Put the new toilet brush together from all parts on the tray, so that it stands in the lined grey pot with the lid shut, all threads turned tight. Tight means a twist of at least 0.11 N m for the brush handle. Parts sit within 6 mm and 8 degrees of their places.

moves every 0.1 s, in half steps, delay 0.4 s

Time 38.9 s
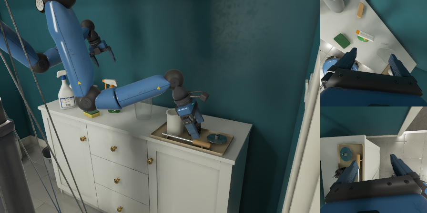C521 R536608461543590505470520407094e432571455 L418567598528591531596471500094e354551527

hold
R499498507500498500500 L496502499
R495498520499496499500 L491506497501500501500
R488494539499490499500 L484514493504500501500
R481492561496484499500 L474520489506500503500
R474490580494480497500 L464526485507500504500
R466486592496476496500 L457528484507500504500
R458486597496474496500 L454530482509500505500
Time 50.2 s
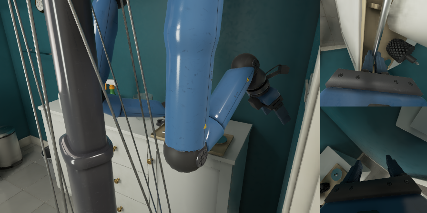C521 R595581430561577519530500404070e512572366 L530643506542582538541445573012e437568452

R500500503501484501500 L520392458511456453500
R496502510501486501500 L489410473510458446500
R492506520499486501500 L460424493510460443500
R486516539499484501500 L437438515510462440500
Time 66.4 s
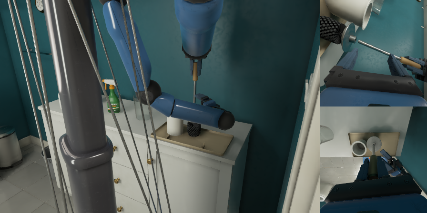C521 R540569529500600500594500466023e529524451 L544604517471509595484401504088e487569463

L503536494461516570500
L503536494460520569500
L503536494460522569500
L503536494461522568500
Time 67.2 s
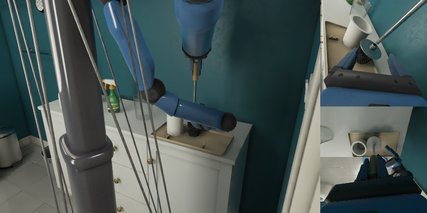C521 R540569529500600500594500466023e529524451 L546620515469532589581459543088e491567463

L499506499492504512500
hold
hold
hold
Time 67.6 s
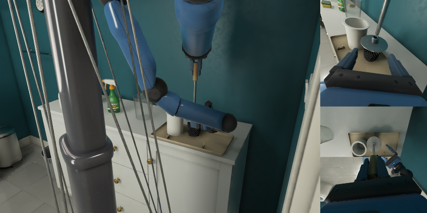C521 R540569529500600500594500466023e529524451 L546625514469540586593497535088e493567463

hold
R500502500 L497510506499500499500
R500506497 L495522511497500497500
R501510496 L493534519493500496500
R501512496 L492542526490500496500
R501512499 L490546531491500497500
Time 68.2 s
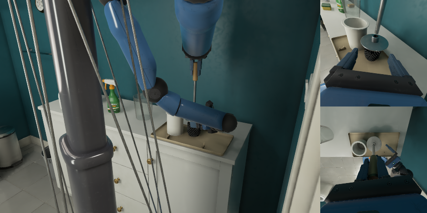C521 R540569529500600500594500466023e529524451 L546626514468541586594500535088e493567463

R501512499 L487542534494500497500
R501512499 L485532536
R501512499 L485522536
R501512499 L488518533
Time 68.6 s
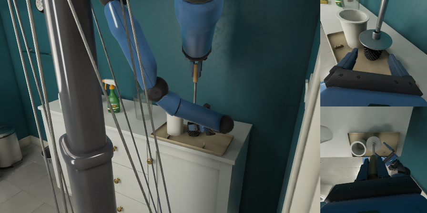C521 R540571528500600500594500466023e529525450 L544633518469545584594500535088e494566465

R500510497 L491514527
R500508497 L493508519
R500506500 L496506510
hold
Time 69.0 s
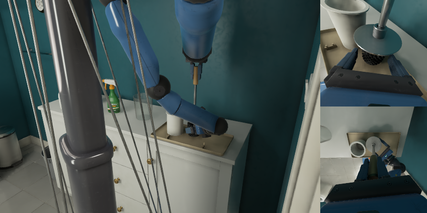C521 R541574528500600500594500466023e529526450 L541641526469548582594500535088e496565468

L499500501
hold
L500500500499500501460
L500500500499500501460
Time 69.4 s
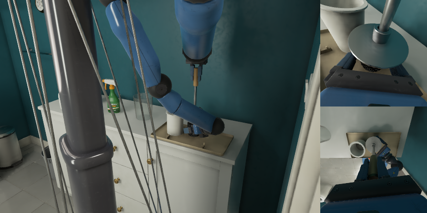C521 R541576528500600500594500466023e529526450 L540643531470548582594500535088e497564470

L500500500500500500460
hold
L500500500500500500460
L500500500500500500490
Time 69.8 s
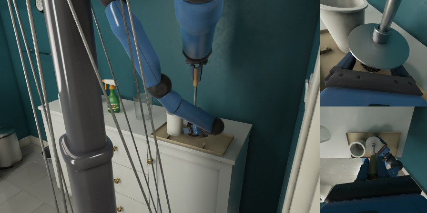C521 R541576528500600500594500466023e529526450 L540643531470548582594500535088e497565470

L500500500500500500490
L500500500500500500490
hold
hold
